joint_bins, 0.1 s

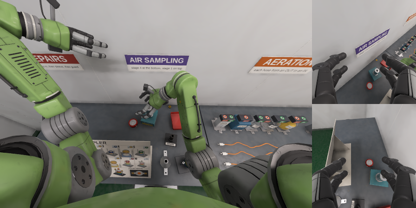R joints -19 -28 85 78 94 -138 99, 402 83 348, 6 70 -72, 100 -9 0, 86, tips 18 -51 147, 18 51 147, -18 51 146, -18 -51 147. L joints 34 14 94 50 132 -159 136, 517 250 595, 62 -54 -57, -66 -75 0, 85, tips 18 50 147, 18 -50 147, -18 -50 147, -18 50 147. Torso joints 761. Base. Camera 103 3 797, 57 2 -82, 3 -100 0

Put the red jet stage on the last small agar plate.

123 133 117 129 116 139 121 175 128 128 128 128 128 128 128 128 128 128 128 128 128 128 129 128 128 128 128 172 128 128 128 128 128 128 128 128 128 128 128 128 128 128 128 128
